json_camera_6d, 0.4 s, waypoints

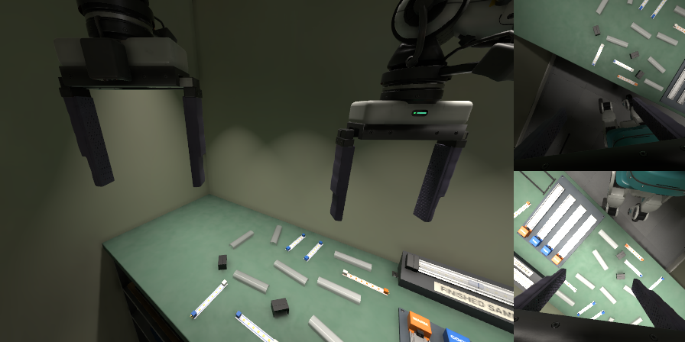R 199 65 294, 0 95 32, -100 -1 1, 128. L -155 8 266, 0 95 32, 100 1 -1, 128. Base. Head 1 19. Camera 543, 0 -95 -32
{"right": {"position": [0.199, 0.065, 0.294], "rotation": [-0.013, 0.319, -0.948, -1.000, -0.008, 0.011], "gripper": 0.128}, "left": {"position": [-0.155, 0.008, 0.266], "rotation": [0.012, -0.316, 0.949, 1.000, 0.005, -0.011], "gripper": 0.128}, "base": [0.000, 0.000, 0.000], "head": [0.012, 0.323]}

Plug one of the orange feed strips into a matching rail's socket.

{"right": {"position": [0.199, 0.065, 0.294], "rotation": [-0.013, 0.318, -0.948, -1.000, -0.005, 0.012], "gripper": 0.128}, "left": {"position": [-0.155, 0.008, 0.265], "rotation": [0.012, -0.318, 0.948, 1.000, 0.003, -0.011], "gripper": 0.128}, "base": [0.000, 0.000, -0.196], "head": [0.012, 0.323]}
